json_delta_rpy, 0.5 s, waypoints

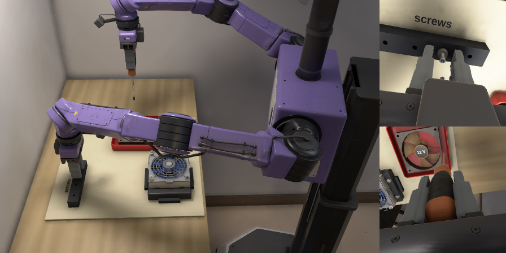R 586 -95 264, -1 1 -100, 24 -97 -1, 30. L 676 206 56, 0 0 -100, 24 -97 0, 26. Camera 196 991 948, 14 -76 -64, -98 -19 2

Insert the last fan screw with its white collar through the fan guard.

{"right": {"position": {"x": -0.4, "y": -0.2, "z": 0.5}, "grip": 0.22}, "left": {"position": {"x": -0.4, "y": -0.5, "z": -9.2}, "rotation": {"roll": 0.0, "pitch": -0.1, "yaw": 0.0}, "grip": 0.10}}
